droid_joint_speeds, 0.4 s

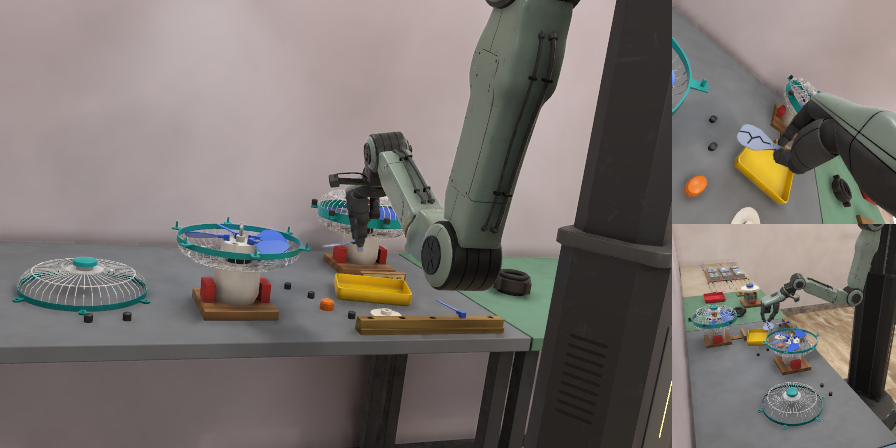R joints 31 4 111 -12 -68 4, 543 -312 146, 7 -23 -97, 78 -60 20, 0, tips 20 44 148, 22 69 150, 9 54 76, -14 52 67. Torso joints 722. Base. Camera -369 885 466, 62 -76 -20, -75 -65 12

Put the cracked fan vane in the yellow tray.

[0.10, 0.03, -0.60, -0.68, 0.53, 0.86, 1.00, 0.000, 0.000, 0.000, 0.000, 0.000, 0.000, 0.000, 0.000, 0.000, 0.000, 0.000, 0.000, 0.000, 0.000, 0.000, 0.000]
